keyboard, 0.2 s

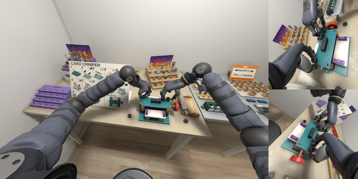R 210 408 374, 1 100 0, -98 1 19, 31, tips 15 24 124, 24 70 126, 6 70 125, -10 41 66, -21 39 60. L 62 410 392, -1 100 -1, -81 -1 -59, 27, tips 14 -25 124, 24 -68 125, 6 -67 124, -10 -41 58, -22 -41 53. Base. Camera 523, 0 67 74, 100 0 0

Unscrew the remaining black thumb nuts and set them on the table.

R> e24 L> a1 e24 z2 thumb 1 0 0 index 0 -1 0 middle 0 -2 0 ring 0 1 3 little 1 3 2
